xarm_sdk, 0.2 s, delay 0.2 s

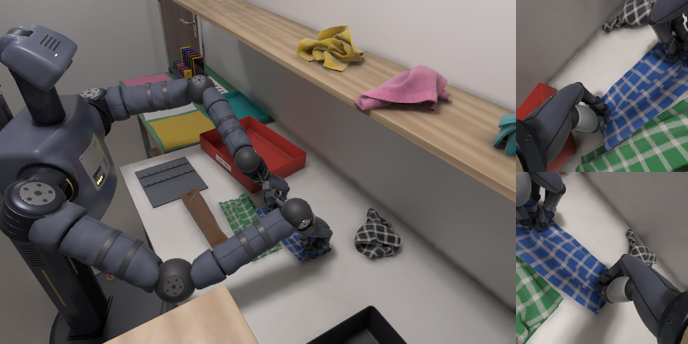R 693 -147 823, -7 -4 -100, 80 59 -8, 0, tips 12 44 123, 21 49 125, 3 51 126, -12 47 122, -27 49 110. L 619 15 823, -8 -4 -100, -95 -31 9, 0, tips 14 -38 125, 23 -49 125, 6 -50 125, -10 -43 56, -22 -42 51. Base. Camera 488 -759 1588, 7 78 -62, 100 -8 1
right.set_servo_cartesian([693.2, -147.0, 822.9, -175.4, -0.8, 126.3])
right.set_gripper_position(0)
right.move_thumb(12.5, 43.8, 123.3)
right.move_index(21.4, 49.3, 125.3)
right.move_middle(2.5, 51.0, 126.0)
right.move_ring(-12.4, 46.9, 121.8)
right.move_little(-27.1, 49.0, 109.6)
left.set_servo_cartesian([618.9, 15.4, 823.2, 175.1, -1.0, -71.8])
left.set_gripper_position(0)
left.move_thumb(13.6, -37.8, 124.7)
left.move_index(23.4, -49.0, 125.3)
left.move_middle(6.3, -50.4, 125.5)
left.move_ring(-9.8, -42.7, 55.6)
left.move_little(-21.7, -41.6, 50.9)
base.move(0.0, 0.0, 0.0)

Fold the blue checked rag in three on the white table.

right.set_servo_cartesian([687.7, -149.9, 825.4, -175.4, -0.8, 126.3])
right.move_thumb(19.5, 75.4, 106.2)
right.move_index(18.5, 29.1, 114.9)
right.move_middle(4.7, 39.8, 120.0)
right.move_ring(-12.4, 47.4, 121.8)
right.move_little(-27.0, 49.0, 109.6)
left.set_servo_cartesian([613.6, 12.1, 825.4, 175.1, -1.0, -71.8])
left.move_thumb(19.4, -74.9, 105.4)
left.move_index(18.3, -31.5, 116.6)
left.move_middle(4.3, -33.5, 114.9)
left.move_ring(-9.9, -42.3, 55.7)
left.move_little(-21.1, -41.3, 50.8)
